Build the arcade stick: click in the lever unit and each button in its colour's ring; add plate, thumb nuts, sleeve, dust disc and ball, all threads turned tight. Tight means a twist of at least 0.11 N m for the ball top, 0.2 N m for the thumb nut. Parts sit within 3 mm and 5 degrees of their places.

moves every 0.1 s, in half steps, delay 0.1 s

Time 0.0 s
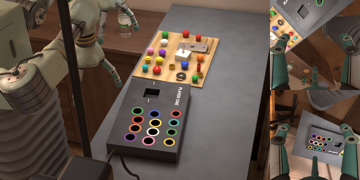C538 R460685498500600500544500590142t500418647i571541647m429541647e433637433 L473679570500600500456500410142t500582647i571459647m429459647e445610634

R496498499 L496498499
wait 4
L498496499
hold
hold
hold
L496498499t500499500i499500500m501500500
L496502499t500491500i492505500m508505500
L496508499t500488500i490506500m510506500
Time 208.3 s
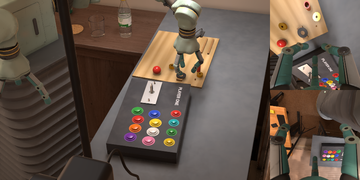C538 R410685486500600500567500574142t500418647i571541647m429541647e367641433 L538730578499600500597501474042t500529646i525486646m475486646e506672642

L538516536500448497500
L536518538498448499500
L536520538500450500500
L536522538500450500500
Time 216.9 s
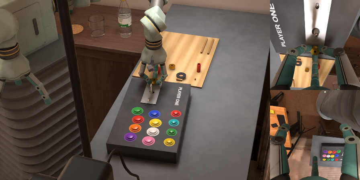C538 R410685486500600500567500574142t500418647i571541647m429541647e367641433 L508733567500600500403500477019t500518646i515491646m485492646e509667637

L496496499500654500500
L496496499500654500500
L496496499500646500500
L496496499500606500500i482513489m519507490
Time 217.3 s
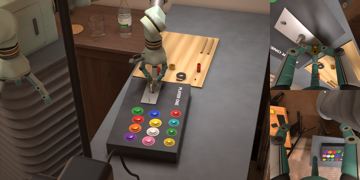C538 R410685486500600500567500574142t500418647i571541647m429541647e367641433 L508733567500600500418500557019t500518646i515491646m485491646e509664637

L496496499500562500500
hold
hold
hold
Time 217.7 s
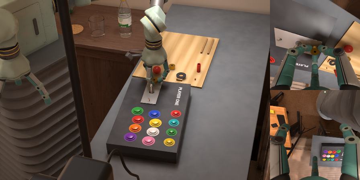C538 R410685486500600500567500574142t500418647i571541647m429541647e367641433 L508733567500600500444500583019t500518646i515491646m485491646e509663636

hold
L496490499t500493497i491506495m510504495
L496484499500490500500t500501500i499500500m501500500
L496484499500452500500t500502500i501499500m499499500
L497486500500408500500t500503500i502499500m498499500
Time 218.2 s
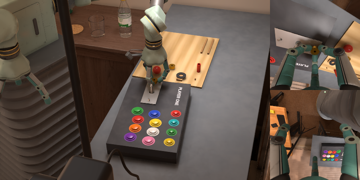C538 R410685486500600500567500574142t500418647i571541647m429541647e367641433 L508733567500600500443500582022t500519646i516491647m484490647e509663636

L497492500501370498500
L499496502501354498500
L499498502501348498500t500499500
L497498500500348500500t500499500
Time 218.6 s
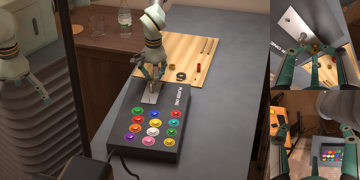C538 R409685486500600500567500574142t500418647i571541647m429541647e367641433 L508731567500600500404500529026t500521646i517490646m482489647e509664637

L497498500498348499500i501500500
L497498500498348499500t500501500i501499500m499500500
L497498500501348498500e501512496
L497496500501346498500
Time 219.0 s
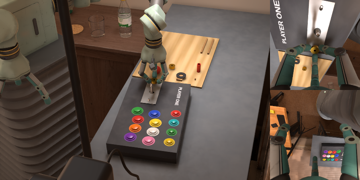C538 R410685486500600500567500574142t500418647i571541647m429541647e367641433 L508732567500600500414500449026t500521646i518489646m482489647e509667637

L498496499501346498500i501500500
L497498500500346500500t500501500i501500500
L497498500500348500500
L497498500500348500500
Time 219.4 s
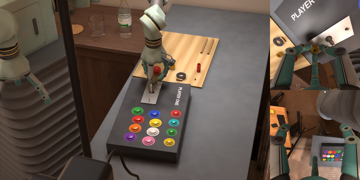C538 R410685486500600500567500574142t500418647i571541647m429541647e367641433 L508732567500600500480500402028t500522646i519489646m481489647e509669637

L497496500501348498500
L497496500501348498500
L497496500501348498500
L497498500500348500500
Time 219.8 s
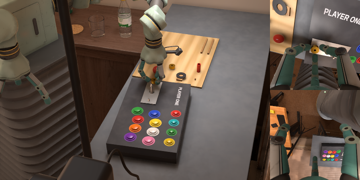C538 R410685486500600500567500574142t500418647i571541647m429541647e367641433 L508731567500600500559500419028t500522646i519489646m481489647e508672637

L497498500500348500500
L497498500500346500500
L497498500501346498500
L497498500501346498500
